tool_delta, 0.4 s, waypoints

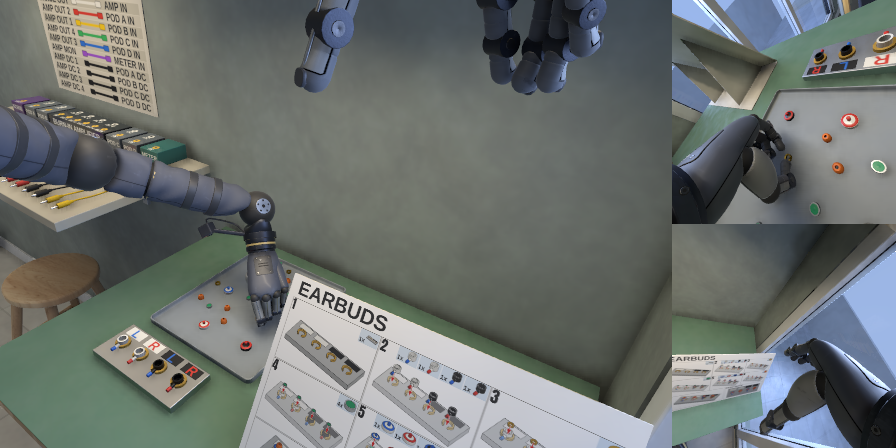R 47 36 235, 0 100 0, 93 0 37, 96, tips 15 -12 123, 21 106 124, 4 106 125, -13 107 122, -28 104 102. L -121 609 674, 0 100 0, -28 0 96, 6, tips 18 -31 106, 18 -62 108, 6 -43 74, -10 -40 66, -21 -39 59. Base. Camera 618, 3 49 87, 100 -6 0

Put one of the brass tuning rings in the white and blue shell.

R500500500 L500501512500500500501t500500500i500500500m500500500r500500499l500500499 B500500500
